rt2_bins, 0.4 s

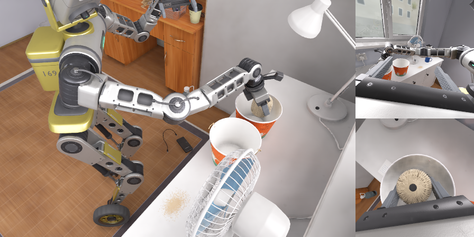R 686 -158 136, 44 4 -90, 10 -100 0, 71. L 395 118 393, 7 -100 -7, -99 -6 -11, 110. Camera 274 -846 858, 8 67 -74, 99 -12 0

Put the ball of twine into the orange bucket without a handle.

0 131 129 72 128 128 128 120 128 128 128 128 128 128 0
